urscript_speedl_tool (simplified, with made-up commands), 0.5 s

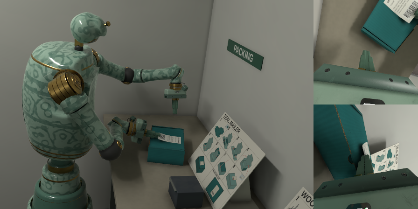R 82 776 1687, 97 20 10, 20 -98 -1, 0. L 169 718 1891, 8 97 -23, -95 0 -32, 0. Base. Camera 869, 3 34 94, 100 -10 0

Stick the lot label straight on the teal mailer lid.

right: speedl(in_tool([0.002, 0.026, -0.012, 0.00, 0.00, 0.00]), a=5)
right: rq_move(254)
left: speedl(in_tool([0.173, 0.062, 0.076, -0.01, 0.00, 0.03]), a=5)
left: rq_move(255)
set_base([0.000, 0.000, 0.000])
